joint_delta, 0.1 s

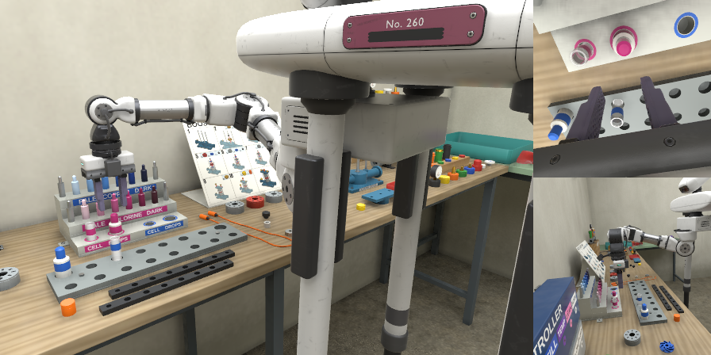R joints 29 106 -84 101 -73 92 -99, 692 199 971, 0 0 -100, -12 -99 0, 42. Torso joints 587. Base. Camera -190 576 1292, 67 -69 -28, -72 -69 0

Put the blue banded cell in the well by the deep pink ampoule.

R489506507573511484583496 B500500500
